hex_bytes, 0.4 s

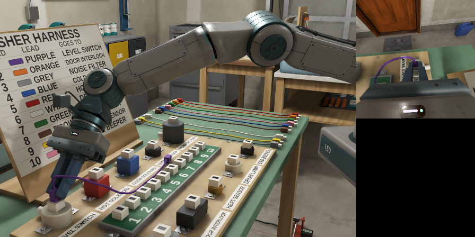R -224 343 637, -32 72 -62, -89 -1 45, 13. Base. Camera 417, 0 30 95, 100 0 0

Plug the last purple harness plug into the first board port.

8067FF8048027F77FFC3E800800800
